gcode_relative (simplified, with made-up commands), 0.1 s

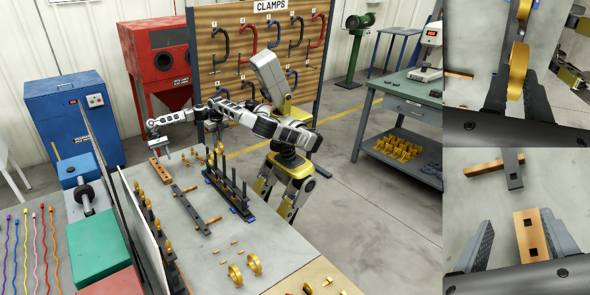R 582 -324 145, 1 62 -79, 100 -2 0, 55. L 366 -86 303, 0 0 -100, -100 2 0, 18. Base. Camera 955 956 1019, -43 -73 -53, -85 53 -4

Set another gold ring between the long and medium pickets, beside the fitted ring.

T2 G91 G1 X0.0 Y0.2 Z-11.1 A0.0 B0.0 C0.0 S0.4
